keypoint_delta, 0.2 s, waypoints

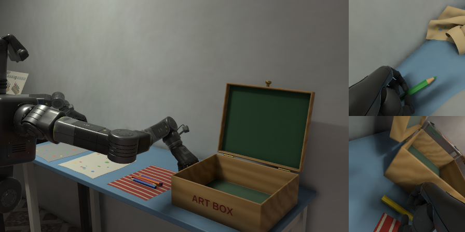R 53 598 1343, 0 100 0, 75 0 -66, 14, tips 17 26 106, 17 67 108, 7 44 74, -10 40 66, -22 39 60. L -528 581 1944, 0 100 0, -72 1 -70, 2, tips 18 -33 107, 19 -56 108, 6 -44 64, -10 -42 57, -22 -41 52. Base. Camera 615, 0 25 97, 100 1 0

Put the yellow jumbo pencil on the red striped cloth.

R502517499498500499499500500t500501500i501499500m500500500r500500500l500500500 L501500500501499503494499497t500496498i501505497m500500500r501501501l501501501
